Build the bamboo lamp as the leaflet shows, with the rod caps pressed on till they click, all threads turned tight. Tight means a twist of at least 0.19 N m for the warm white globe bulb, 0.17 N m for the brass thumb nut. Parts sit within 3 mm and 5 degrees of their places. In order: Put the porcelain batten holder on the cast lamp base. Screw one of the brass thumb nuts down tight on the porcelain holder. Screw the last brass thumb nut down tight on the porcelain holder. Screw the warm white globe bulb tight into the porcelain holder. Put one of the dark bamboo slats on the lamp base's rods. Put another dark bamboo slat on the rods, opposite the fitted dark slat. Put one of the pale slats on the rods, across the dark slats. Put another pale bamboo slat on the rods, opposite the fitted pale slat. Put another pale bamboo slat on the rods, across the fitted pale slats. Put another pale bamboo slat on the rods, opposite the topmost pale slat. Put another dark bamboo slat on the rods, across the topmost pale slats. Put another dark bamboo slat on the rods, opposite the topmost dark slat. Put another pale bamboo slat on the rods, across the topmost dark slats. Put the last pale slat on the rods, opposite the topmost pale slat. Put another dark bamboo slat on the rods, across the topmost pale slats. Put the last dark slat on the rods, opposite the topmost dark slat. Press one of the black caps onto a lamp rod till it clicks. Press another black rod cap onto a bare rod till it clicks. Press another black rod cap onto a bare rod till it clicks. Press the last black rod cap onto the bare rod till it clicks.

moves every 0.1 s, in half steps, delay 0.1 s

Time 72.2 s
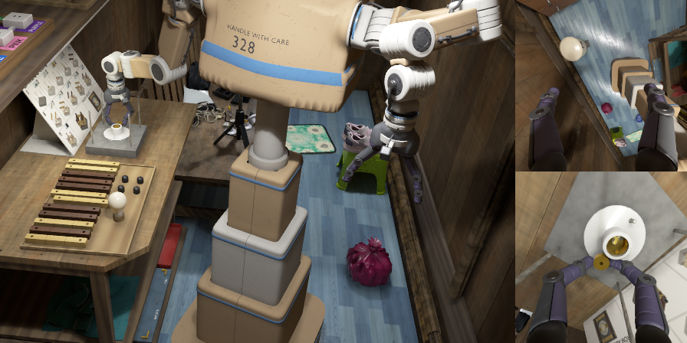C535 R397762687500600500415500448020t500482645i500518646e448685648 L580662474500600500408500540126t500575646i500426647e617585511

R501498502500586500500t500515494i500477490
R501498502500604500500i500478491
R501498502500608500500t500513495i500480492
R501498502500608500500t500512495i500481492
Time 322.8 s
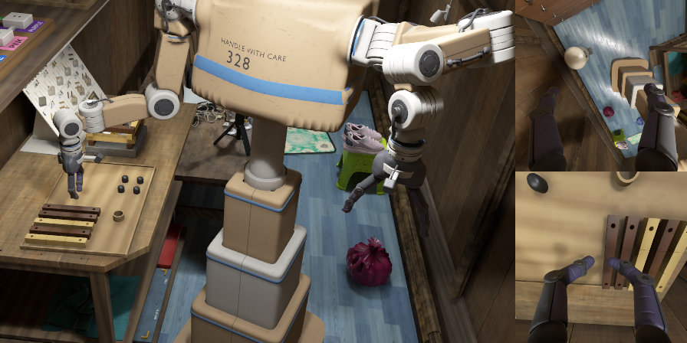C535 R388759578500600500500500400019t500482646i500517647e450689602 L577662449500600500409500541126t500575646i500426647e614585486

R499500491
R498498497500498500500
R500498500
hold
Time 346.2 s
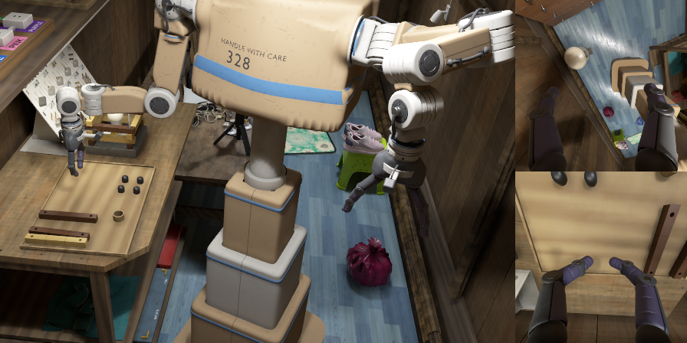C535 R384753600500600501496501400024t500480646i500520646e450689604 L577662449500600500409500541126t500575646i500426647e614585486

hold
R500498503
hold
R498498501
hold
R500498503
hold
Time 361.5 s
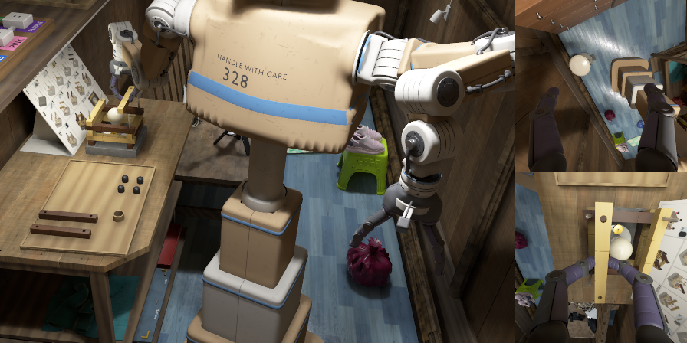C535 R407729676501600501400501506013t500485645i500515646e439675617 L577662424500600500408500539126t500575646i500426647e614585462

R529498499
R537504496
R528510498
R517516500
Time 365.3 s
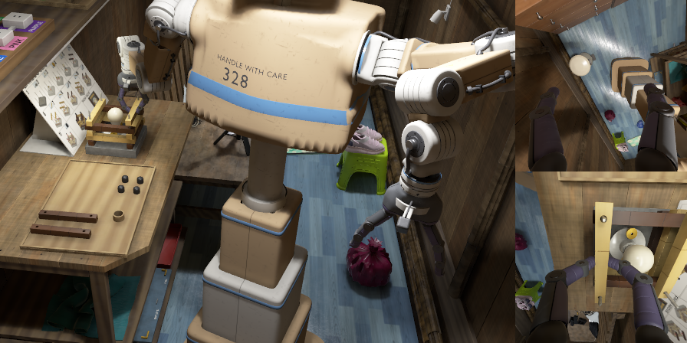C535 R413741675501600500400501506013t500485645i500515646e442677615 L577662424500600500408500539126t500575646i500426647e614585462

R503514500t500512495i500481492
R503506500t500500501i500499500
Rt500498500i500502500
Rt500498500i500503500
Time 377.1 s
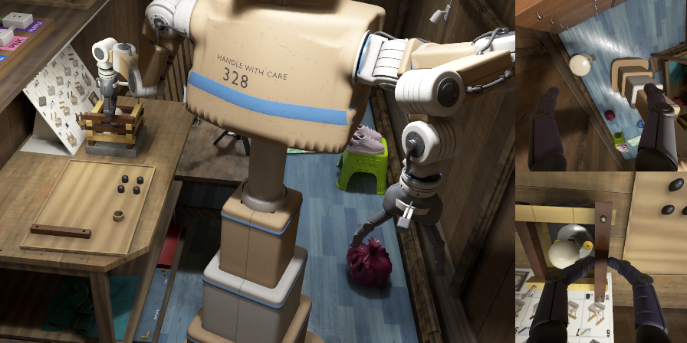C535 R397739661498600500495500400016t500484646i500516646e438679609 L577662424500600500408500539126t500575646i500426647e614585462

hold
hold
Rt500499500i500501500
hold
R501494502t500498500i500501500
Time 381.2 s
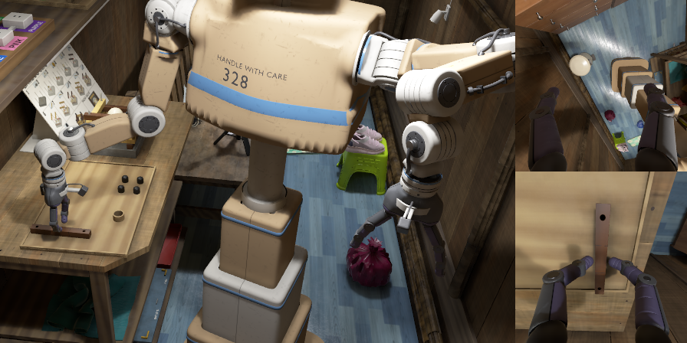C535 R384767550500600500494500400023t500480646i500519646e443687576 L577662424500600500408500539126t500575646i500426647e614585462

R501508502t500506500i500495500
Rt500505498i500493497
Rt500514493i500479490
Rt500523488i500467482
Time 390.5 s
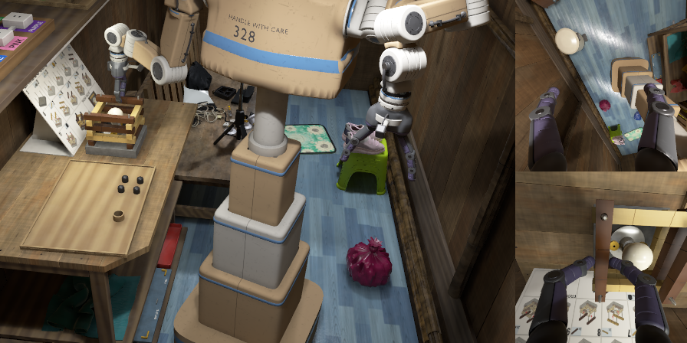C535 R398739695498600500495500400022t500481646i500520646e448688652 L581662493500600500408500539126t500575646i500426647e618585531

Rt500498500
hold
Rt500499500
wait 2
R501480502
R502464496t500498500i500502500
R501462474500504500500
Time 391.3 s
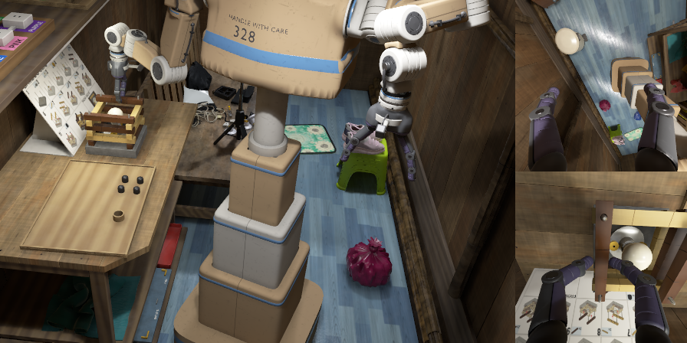C535 R398738695498600500495500400023t500480646i500520646e448688651 L581662493500600500408500539126t500575646i500426647e618585531

R505472448500506500500i500502500
R508482418499510498500
R510490397499512498500
R512496386499514498500
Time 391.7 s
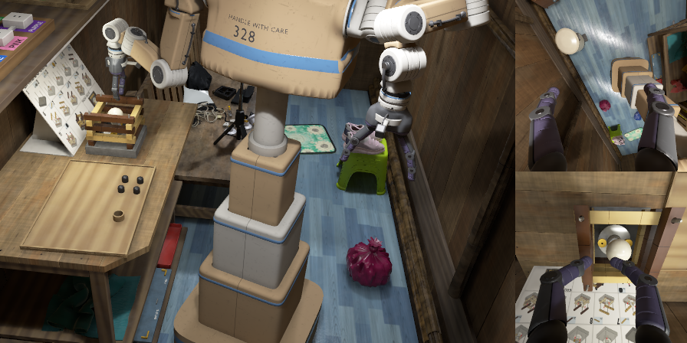C535 R399732685498600500491500400027t500478646i500522646e450688644 L581662493500600500408500539126t500575646i500426647e618585531

R512500386499514498500
R512508386499514498500
R511518384497514500500
R513528388497514500500
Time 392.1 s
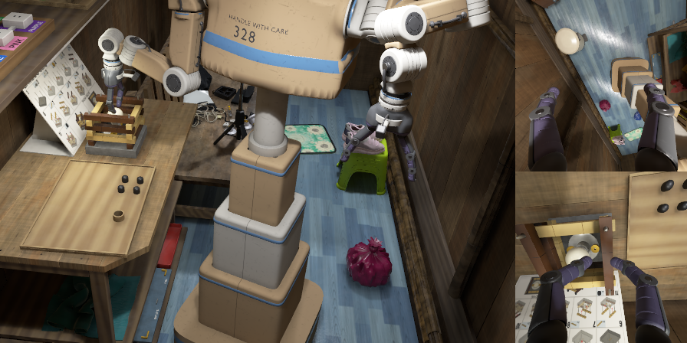C535 R401732660499600501481501402027t500478646i500522647e462689636 L581662493500600500408500539126t500575646i500426647e618585531

R516538391497512500500
R524546395497512500500
R531552402497512500500
R545558407497514500500
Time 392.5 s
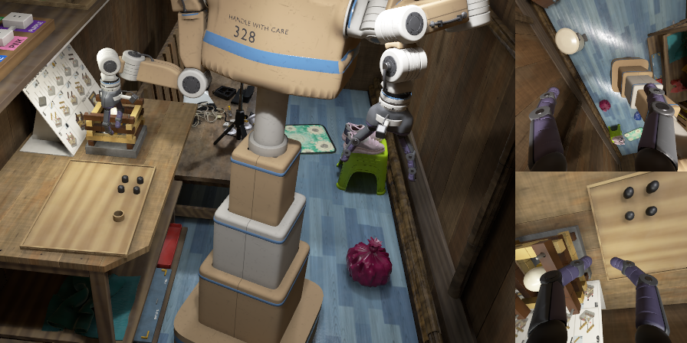C535 R405739637500600502472502404027t500478646i500522647e471689638 L581662493500600500408500539126t500575646i500426647e618585531

R553558416496514501500
R561558420496512501500
R564558425497512500500
R559550438496510498500
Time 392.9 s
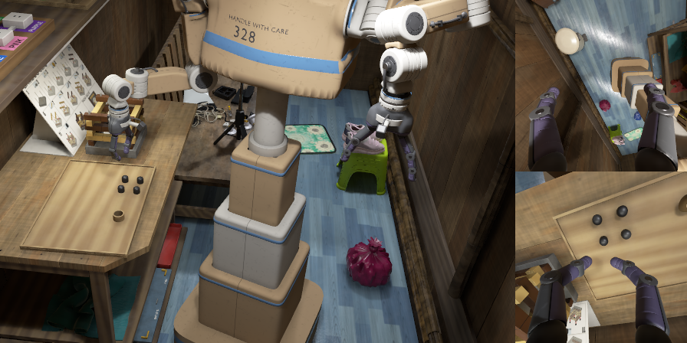C535 R415751618499600501463501407027t500478646i500522646e474689650 L582662493500600500408500539126t500575646i500426647e618585531

R546540455496508498500
R532528470
R520518483499504498500
R511508492
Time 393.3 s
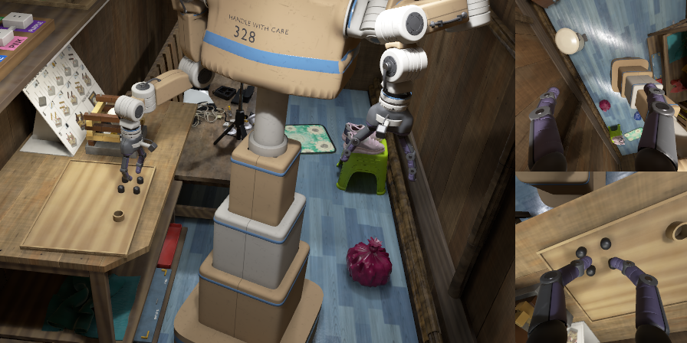C535 R425760607500600501457501410027t500478646i500522646e470689656 L582662493500600500408500539126t500575646i500426647e618585531

R508504494
hold
hold
hold
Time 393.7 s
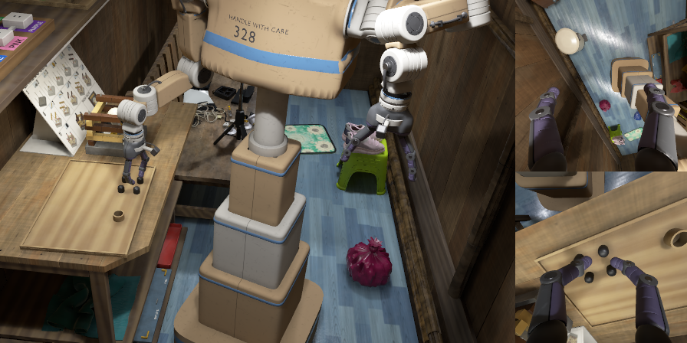C535 R427762605500600501456501410027t500478646i500522646e469689656 L582662493500600500408500539126t500575646i500426647e618585531

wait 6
R497498502
hold
hold
hold
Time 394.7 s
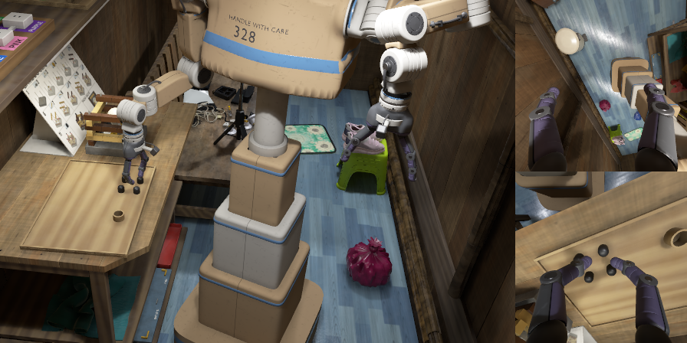C535 R427762605500600501456501410027t500478646i500522646e469689655 L582662493500600500408500539126t500575646i500426647e618585531

R499520498
R497540495498500501500
R496546498
R497538502
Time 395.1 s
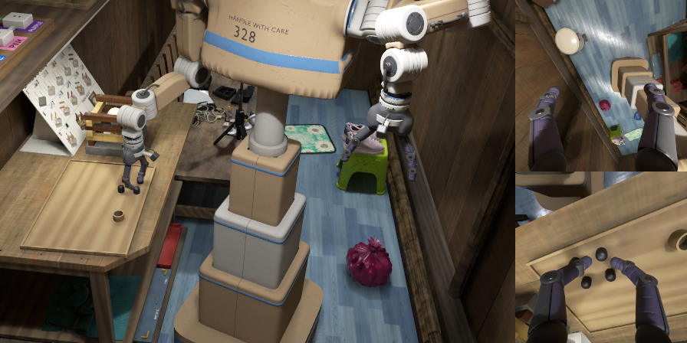C535 R427767604500600500456500410027t500478646i500522646e466689656 L582662493500600500408500539126t500575646i500426647e618585531

R500522503
R500506503
hold
Rt500504500i500495500
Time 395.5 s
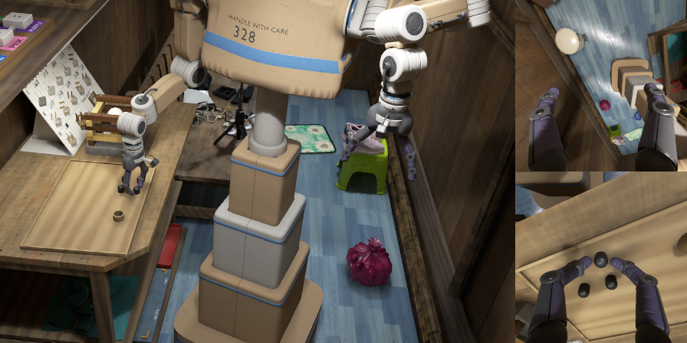C535 R426772604500600500456500410027t500478646i500522646e464689656 L581662493500600500408500539126t500575646i500426647e618585531

hold
R501500502t500504500i500495500
Rt500504500i500495500
Rt500501500i500499500
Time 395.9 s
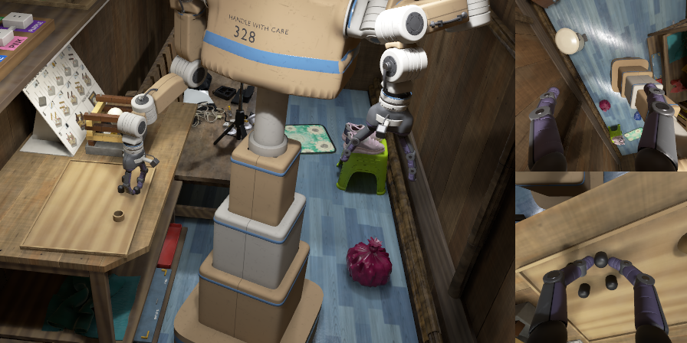C535 R427772604500600500456500410019t500482646i500518647e464689656 L582662493500600500408500539126t500575646i500426647e618585531

Rt500509496i500485494
Rt500518492i500472486
Rt500524488i500465480
hold
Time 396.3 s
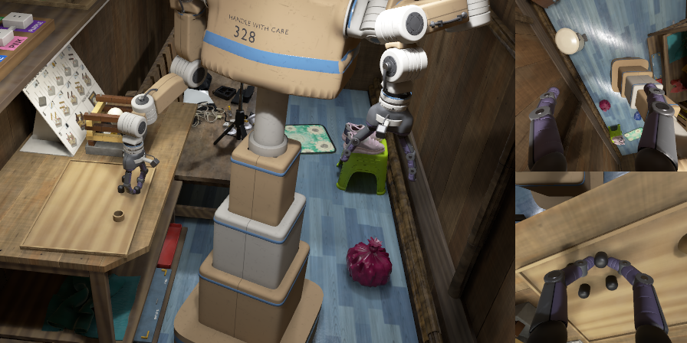C535 R427772604500600500456500410014t500484645i500515645e464689656 L582662493500600500408500539126t500575646i500426647e618585531

Rt500524488
hold
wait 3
R498496501
R498490501
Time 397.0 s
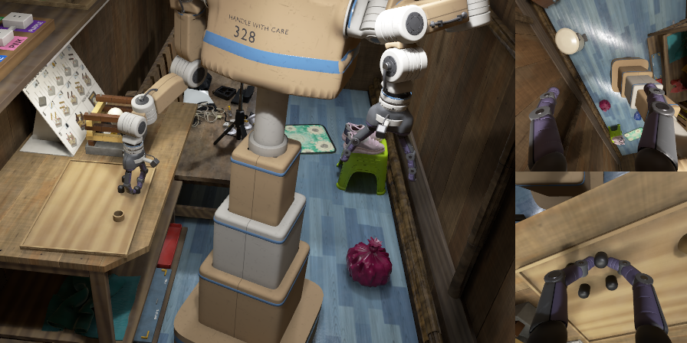C535 R427772604500600500456500410014t500484645i500515645e464689656 L582662493500600500408500539126t500575646i500426647e618585531

R500482503
R501468502
R501456502
R500456503
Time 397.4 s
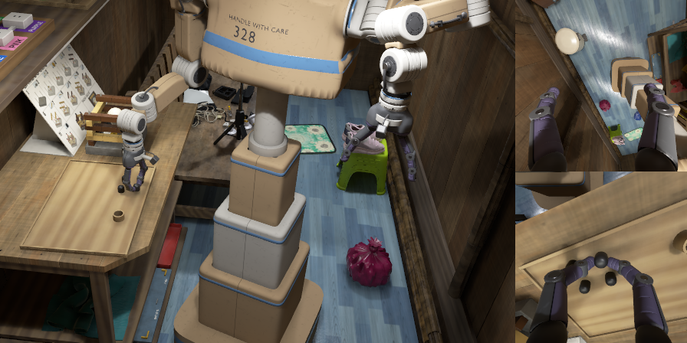C535 R426768604500600500456500410014t500484645i500515645e465689656 L581662493500600500408500539126t500575646i500426647e618585531

R500466503
R500480503
hold
hold
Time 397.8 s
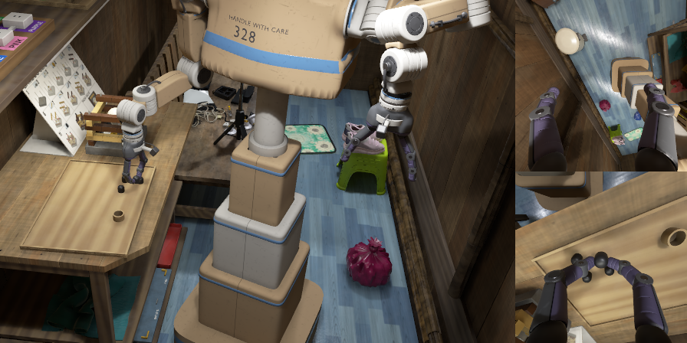C535 R427761604500600500456500410014t500484645i500515645e469689655 L582662493500600500408500539126t500575646i500426647e618585531

hold
R489488515
R474476533500498500500
R457462553
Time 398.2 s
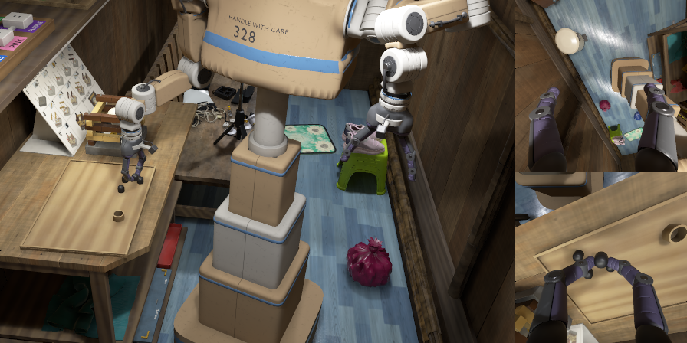C535 R425760606500600500456500410014t500484645i500515645e469689655 L581662493500600500408500539126t500575646i500426647e618585531

R442452570500496500500
R437446581
R435442588503496500500
R441440593503496500500
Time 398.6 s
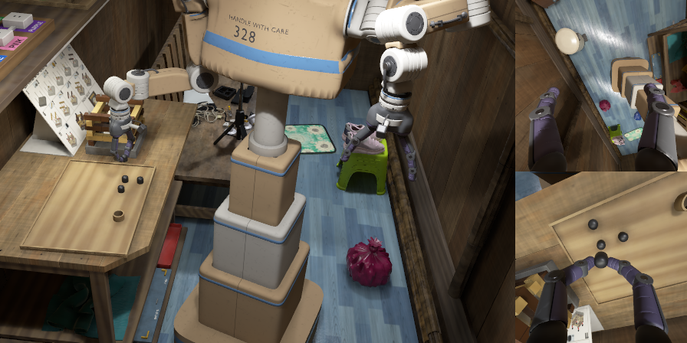C535 R412748623500600499459499409014t500484645i500515645e474689644 L582662493500600500408500539126t500575646i500426647e618585531

R450440599503494500500
R465444603
R479448608503496500500
R493454615503496500500
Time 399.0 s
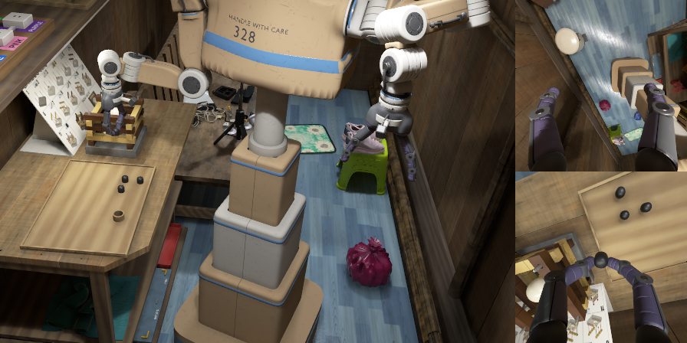C535 R405738641500600499462499408014t500484645i500515645e470689636 L581662493500600500408500539126t500575646i500426647e618585531

R501460619503496500500
R510468621503496500500e457502506
R512476621502496499500
R514484620502496499500
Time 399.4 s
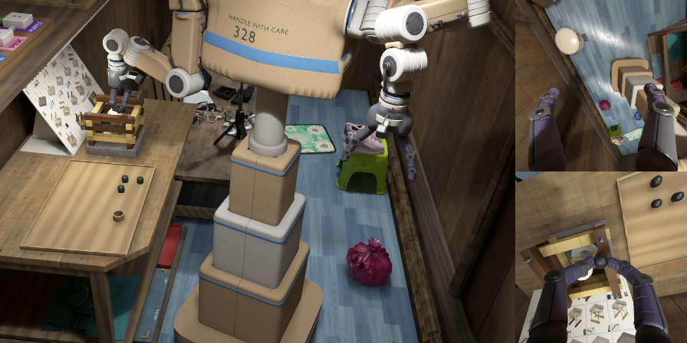C535 R406731666500600499465499407014t500484645i500515645e463689634 L582662493500600500408500539126t500575646i500426647e618585531

R513488618503496500500
R514492606503496500500
R511496585503496500500
R509498557
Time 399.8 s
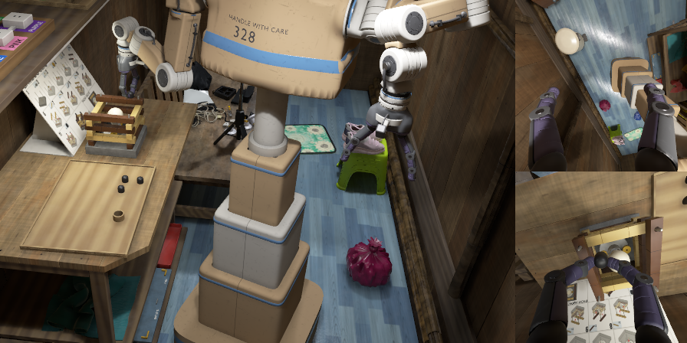C535 R409730690500600499468499405014t500484645i500515645e453689643 L581662494500600500408500539126t500575646i500426647e618585531

R507500537
R505500524
R503500515
R503498508
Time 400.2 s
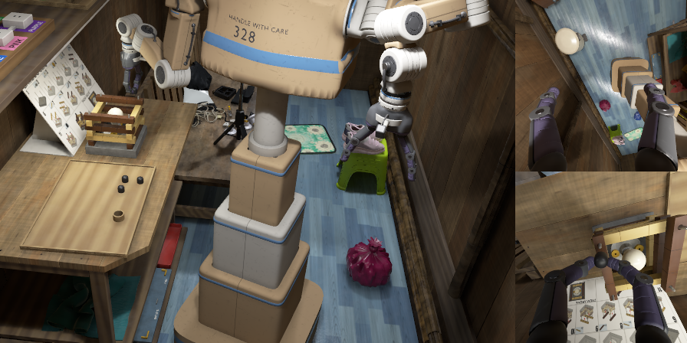C535 R410730695500600500468500405014t500484645i500515645e452689646 L581662493500600500408500539126t500575646i500426647e618585531

hold
hold
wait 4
R503500500
R507502500
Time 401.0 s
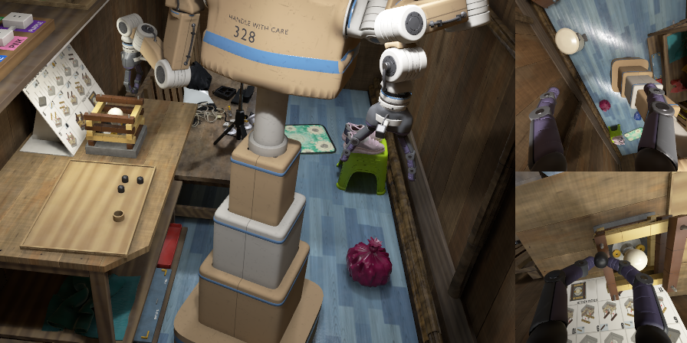C535 R410730696500600500468500405014t500484645i500515645e452689647 L581662493500600500408500539126t500575646i500426647e618585531

R509502499
R510502497
R510502497
R510502497
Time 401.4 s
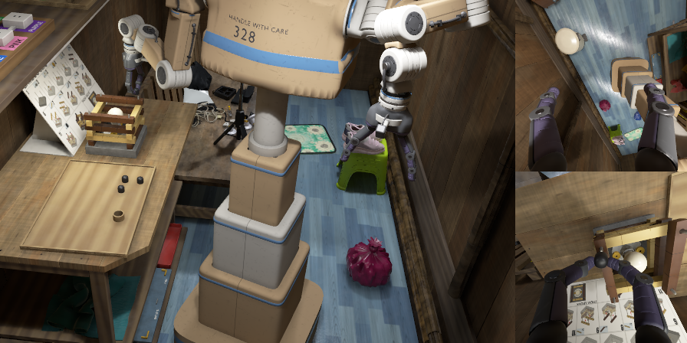C535 R412731695500600500468500405014t500484645i500515645e453689645 L581662493500600500408500539126t500575646i500426647e618585531

R509504499
R507508500
R504510502
R502510503
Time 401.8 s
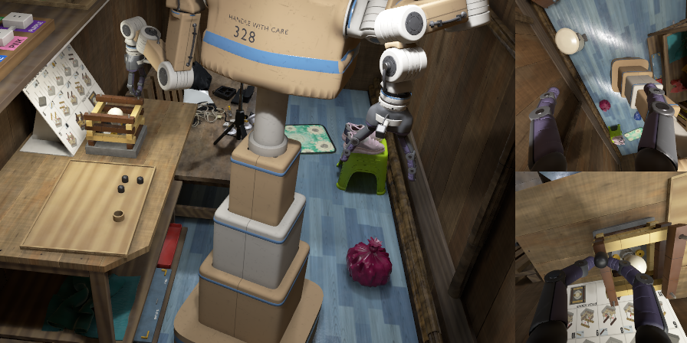C535 R414732694500600500468500405014t500484645i500515645e455689644 L581662493500600500408500539126t500575646i500426647e618585531

R501508502
R501510502
R501510502
R501510502
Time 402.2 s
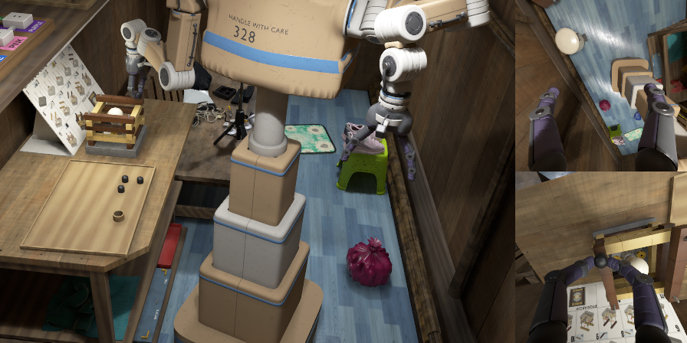C535 R414734694500600500468500405014t500484645i500515645e455689644 L581662493500600500408500539126t500575646i500426647e618585531

hold
R501498502
hold
hold
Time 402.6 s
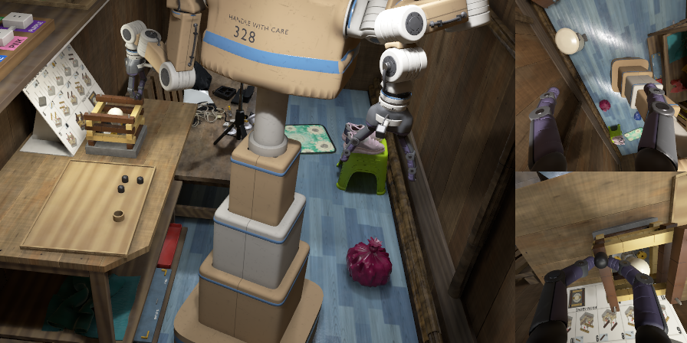C535 R413735694500600500468500405014t500484645i500515645e456689644 L581662493500600500408500539126t500575646i500426647e618585531

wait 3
R503504500
R503508500
R503510500
R503514500
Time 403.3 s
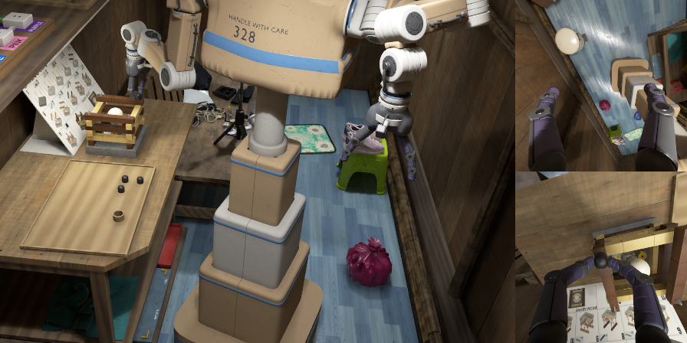C535 R413735694500600500468500405013t500485645i500515645e456689644 L581662493500600500408500539126t500575646i500426647e618585531

hold
R503510500
R503502500
R503494500
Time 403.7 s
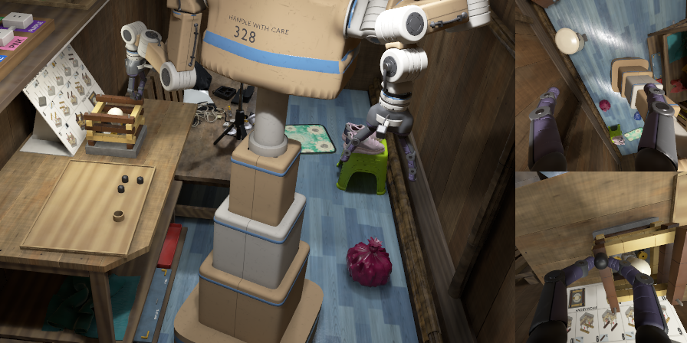C535 R413736694499600501468500405013t500485644i500515645e456689644 L582662493500600500408500539126t500575646i500426647e618585531

R503492500
hold
hold
hold
R503496500t500512495i500482493
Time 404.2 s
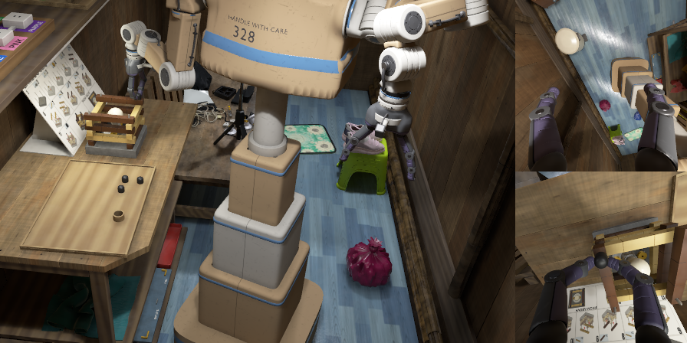C535 R413735694500600500468500405014t500484645i500515645e456689644 L581661494500600500408500539126t500575646i500426647e618585531

Rt500501500i500499500
Rt500498500i500502500
R503494500t500498500i500502500
R503490500
R501488502
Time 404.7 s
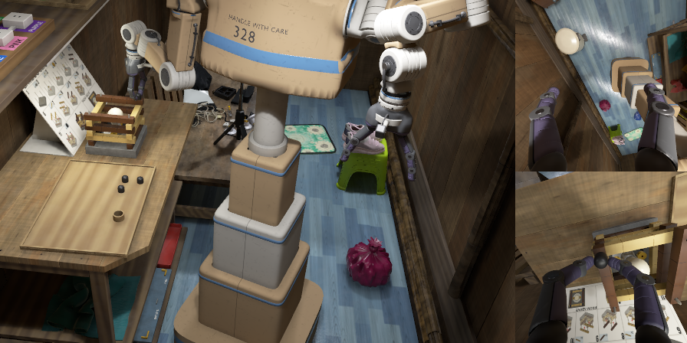C535 R414735694500600500468500405020t500481645i500518646e456689644 L581662493500600500408500539126t500575646i500426647e618585531

Rt500500499
hold
hold
hold
R501482502i500501500
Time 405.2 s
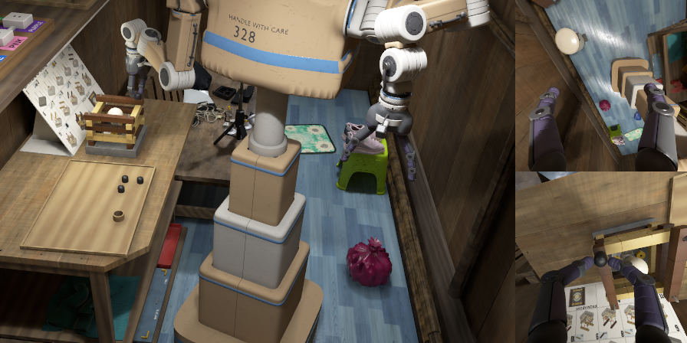C535 R414734694500600500468500405020t500481645i500518646e455689644 L581662493500600500408500539126t500575646i500426647e618585531

R499468498t500498501i500503500
R489472481t500497501
R479484456499502498500i500503500
R474494425499504498500
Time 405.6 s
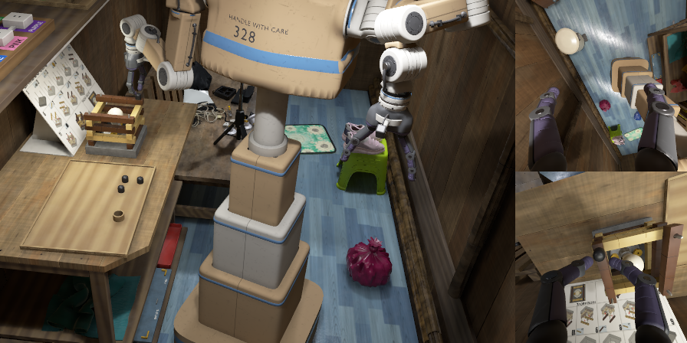C535 R413729692500600500468500405024t500479645i500520646e454689643 L581662493500600500408500539126t500575646i500426647e618585531

R472500405498506501500
R475506392498506501500
R477510389498506501500
R481518391
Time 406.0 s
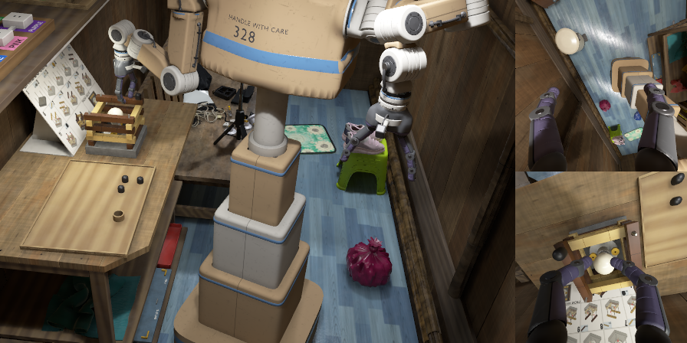C535 R407729673500600501464501407027t500478645i500522646e460689637 L581662493500600500408500539126t500575646i500426647e618585531

R484526391497504500500
R488538393497506500500
R494548399
R506560405497504502500
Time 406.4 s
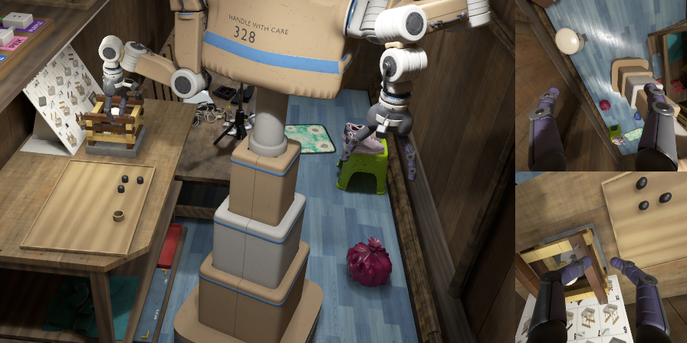C535 R404735650501600501461501408027t500478645i500522646e467689635 L581662493500600500408500539126t500575646i500426647e618585531

R518568411497504502500
R530574418497504502500
R537574425497504500500
R537562442
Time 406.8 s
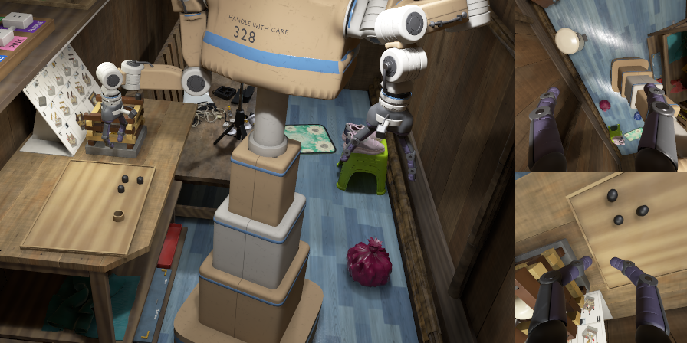C535 R407749630500600501458501409027t500478645i500522646e472689644 L581662493500600500408500539126t500575646i500426647e618585531

R532548458496502501500
R523534474
R516522484
R510512490
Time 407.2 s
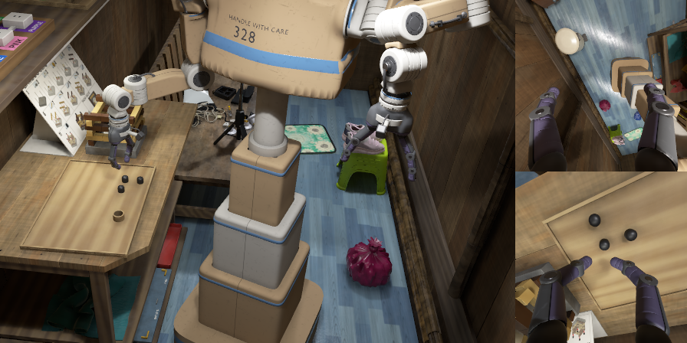C535 R414759620500600501457501410027t500478645i500522646e471689652 L581662493500600500408500539126t500575646i500426647e618585531

R507506495
R502502499500502500500
hold
hold
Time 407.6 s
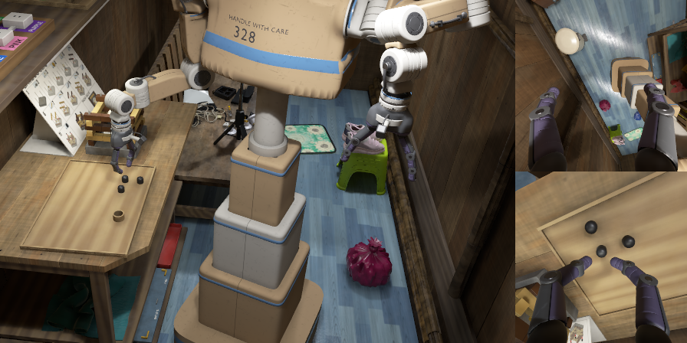C535 R415761618500600500456500410027t500478645i500522646e471689653 L582662493500600500408500539126t500575646i500426647e618585531

hold
R500498503
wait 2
R498518501
R500540500
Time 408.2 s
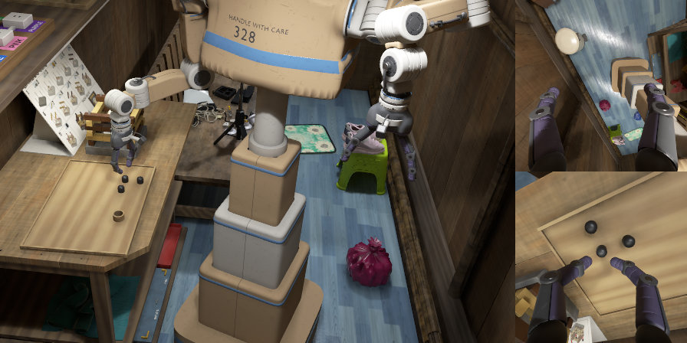C535 R415762618500600500456500410027t500478645i500522646e471689653 L582662493500600500408500539126t500575646i500426647e618585531

R500546503
R500540503t500504500i500496500
R500522503
R500508500i500496500
